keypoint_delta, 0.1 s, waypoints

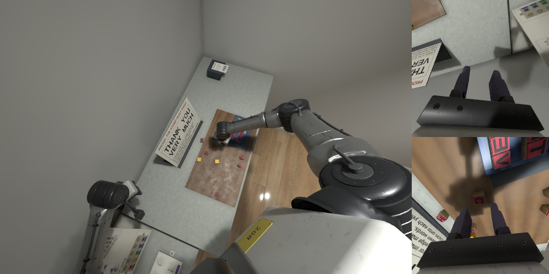R 90 891 317, 1 100 0, 86 -1 -51, 40. L -299 668 7, 0 100 0, -77 0 -64, 40. Base. Head -40 69. Camera 965, 0 93 36, 100 0 0

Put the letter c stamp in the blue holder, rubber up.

R500534500500500501500500499 L499499500501500501501500501 B500499500 E502500
